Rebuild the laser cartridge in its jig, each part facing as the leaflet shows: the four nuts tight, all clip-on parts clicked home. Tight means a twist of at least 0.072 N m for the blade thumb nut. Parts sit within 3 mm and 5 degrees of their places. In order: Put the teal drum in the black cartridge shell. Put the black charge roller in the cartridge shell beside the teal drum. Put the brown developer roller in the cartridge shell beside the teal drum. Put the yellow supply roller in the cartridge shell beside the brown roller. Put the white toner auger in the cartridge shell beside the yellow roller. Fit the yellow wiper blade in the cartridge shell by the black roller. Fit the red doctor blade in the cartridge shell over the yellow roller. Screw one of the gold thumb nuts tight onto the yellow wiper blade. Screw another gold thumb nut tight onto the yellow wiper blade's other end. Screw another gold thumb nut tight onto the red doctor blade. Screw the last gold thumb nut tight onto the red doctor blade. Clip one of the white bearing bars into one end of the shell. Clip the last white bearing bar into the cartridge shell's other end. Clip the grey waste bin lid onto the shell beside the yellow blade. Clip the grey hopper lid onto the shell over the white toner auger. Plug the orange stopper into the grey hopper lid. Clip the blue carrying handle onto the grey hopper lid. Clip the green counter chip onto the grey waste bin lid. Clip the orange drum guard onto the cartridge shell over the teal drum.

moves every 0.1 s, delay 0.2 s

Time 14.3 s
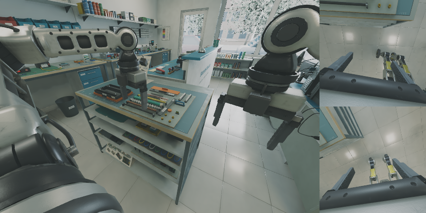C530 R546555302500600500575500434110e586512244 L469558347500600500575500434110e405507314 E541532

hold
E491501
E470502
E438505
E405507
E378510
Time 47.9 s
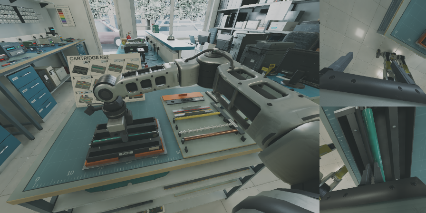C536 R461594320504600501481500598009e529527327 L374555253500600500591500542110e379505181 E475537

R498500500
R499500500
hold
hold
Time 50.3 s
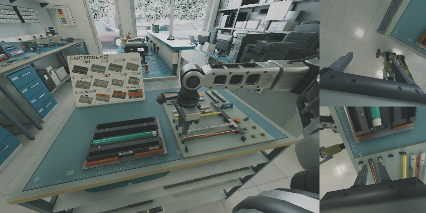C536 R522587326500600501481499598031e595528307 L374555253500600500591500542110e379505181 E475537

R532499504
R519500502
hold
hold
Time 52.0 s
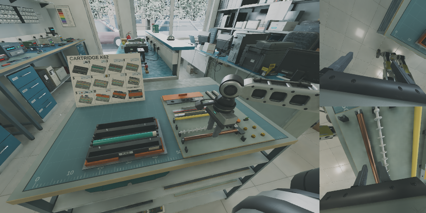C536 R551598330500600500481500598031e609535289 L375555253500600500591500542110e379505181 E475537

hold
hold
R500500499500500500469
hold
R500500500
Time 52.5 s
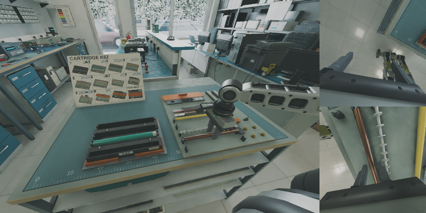C536 R551600330500600501481499598031e609535288 L375555253500600500591500542110e379505181 E475537

hold
hold
hold
hold
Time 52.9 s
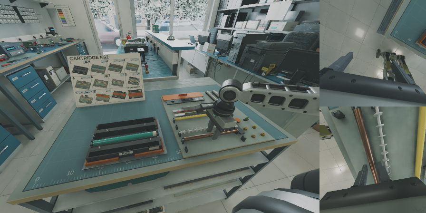C536 R551600330500600501482499598015e609535288 L375555253500600500591500542110e379505181 E475537

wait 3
R499487500
R497475500
R486471500499500500500
R472473499497500500500
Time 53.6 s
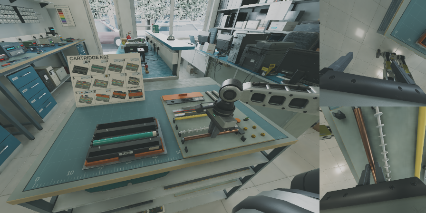C536 R550596330500600501482499598015e609535288 L375555253500600500591500542110e379505181 E475537

R459481499495500499500
R450490498494500499500e465485544
R446496498494499499500e458482544
R446497498494500499500e455486540
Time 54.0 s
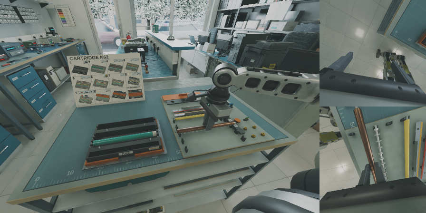C536 R537587329501600496482505598015e599530303 L375555253500600500591500542110e379505181 E475537

R446498498495500499500e453491535
R446499498495500500500e451493530
R445499498494500500500e448495526
R445498498494500500500e446497522
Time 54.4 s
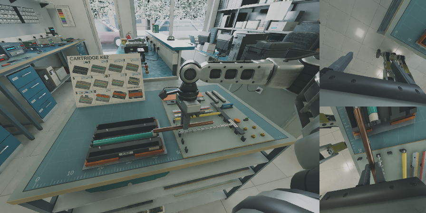C536 R513586328503599487481513597015e578525319 L375555253500600500591500542110e379505181 E475537

R446498498495500499500e446499517
R446498498495500499500e446500512
R446499498495500500500e444502508
R446499499495500500500e445503503
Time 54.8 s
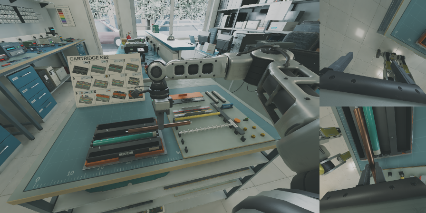C536 R489585328505597478482522596015e554525327 L375555253500600500591500542110e379505181 E475537

R446498499495500500500e445504498
R447498499495500500500e443506494
R449498499495500499500
R454499499496500499500
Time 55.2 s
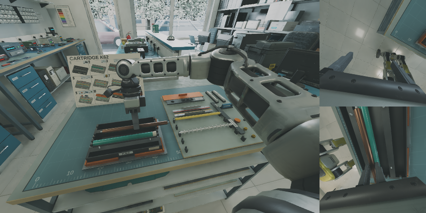C536 R465584327506595470482531594015e529526326 L375554253500600500591500542110e379504181 E475537

R464499499497500500500
R476499500498500500500
R488499501
hold
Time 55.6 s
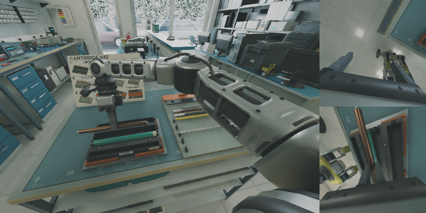C536 R446584326507593464483537591015e510530320 L375555253500600500591500542110e379505181 E475537

hold
hold
hold
hold
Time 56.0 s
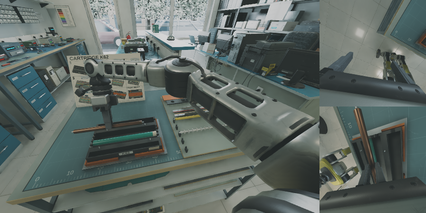C536 R445584326507593464483537591015e508530319 L375555253500600500591500542110e379505181 E475537

hold
R509504502
R519509504500500498500
R526513505e521502511
R527513505500499497500e521501509
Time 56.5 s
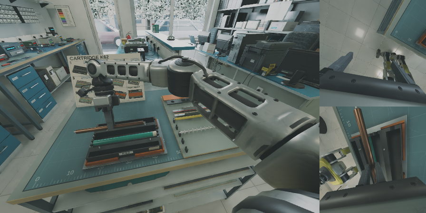C536 R449586327508593464483537591015e512531321 L375555253500600500591500542110e379505181 E475537

R522511504e518502507
R515511502500500498500
R507511501
R502512501
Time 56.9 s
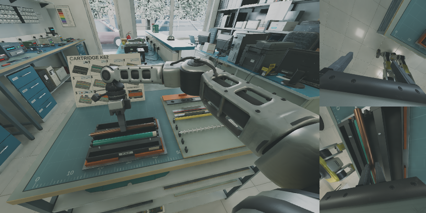C536 R459591329511593464484537591015e520532324 L374555253500600500591500542110e379505181 E475537

R499511500
R498509499
R498505500
hold
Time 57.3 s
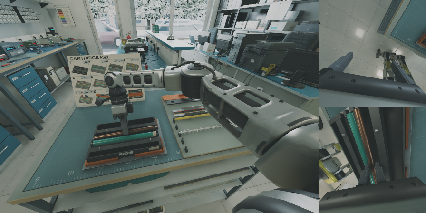C536 R459596329511593464484538591015e520534324 L375555253500600500591500542110e379505181 E475537

hold
R500500500500500500510
R500500500500500500505
hold
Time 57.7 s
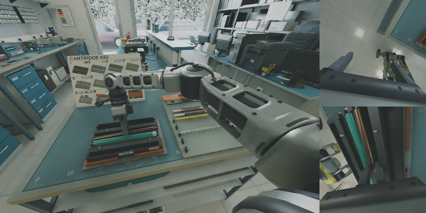C536 R459597329511593464483538591025e519535324 L375555253500600500591500542110e379505181 E475537

hold
R500499500
R502489500
R506479502
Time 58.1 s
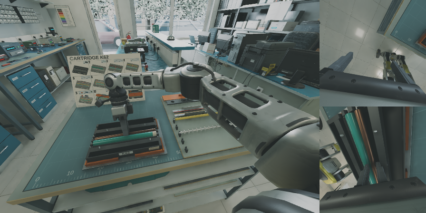C536 R459597329511593464484538591020e519535324 L375555253500600500591500542110e379505181 E475537

R517476507502500501500
R530478512504500502503e534482508
R540486517506500502500e544483507
R546494518507500502500e549490505
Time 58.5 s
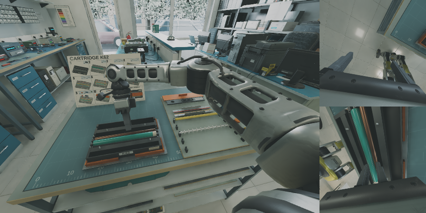C536 R466587332510594467483534592023e529529327 L375555253500600500591500542110e379505181 E475537

R548499519507500502500e550495502
R549500520506500502500e549495498
R549501520506500502500
R548501519507499502503
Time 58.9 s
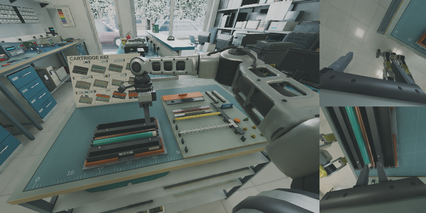C536 R487586340507597477482524596023e550525327 L374555253500600500591500542110e379505181 E475537

R548501519507499501500
R549501519507500501500
R549501519507500502500e541500484
R548500519506500502500
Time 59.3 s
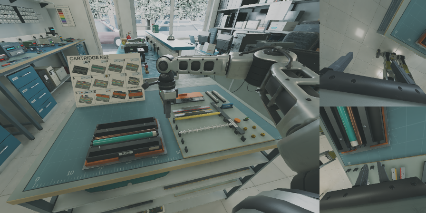C536 R508586348504599488481513597026e570526323 L375555253500600500591500542110e379505181 E475537

R545500518506500502500
R540501517506500502503
R531501513505499501500
R522500509503500500500
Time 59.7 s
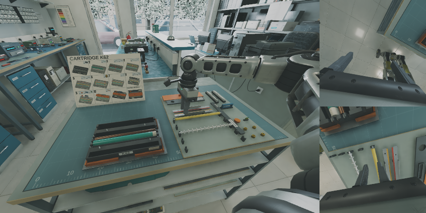C536 R527587356500600497481503598029e585528315 L374555253500600500591500542110e379505181 E475537

R511500505
hold
R500500500
hold
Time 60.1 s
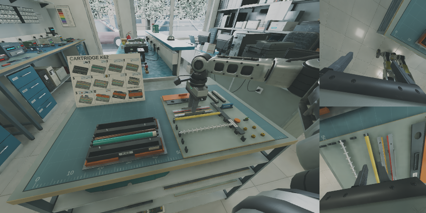C536 R533587359500600500481500598029e589528313 L375555253500600500591500542110e379505181 E475537

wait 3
R507505501
R515511502
R521516503
R522518504
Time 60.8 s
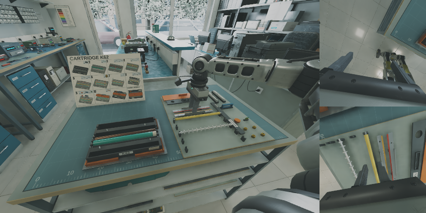C536 R537589359500600500481500598029e590529311 L375555253500600500591500542110e379505181 E475537

R518517503501499500500
R512516502
R506515501500500500500
R502514500
